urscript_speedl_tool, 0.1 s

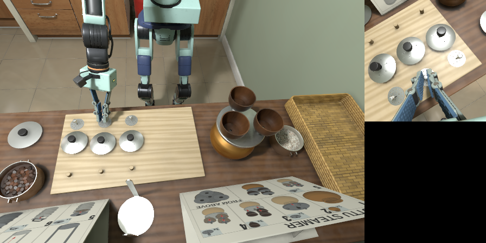R -239 632 397, -8 91 -41, -99 -1 16, 11. Camera 684, 8 85 53, 100 -9 0

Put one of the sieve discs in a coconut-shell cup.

speedl(in_tool([0.034, 0.001, -0.072, 0.00, 0.00, 0.00]), a=5)
rq_move(255)
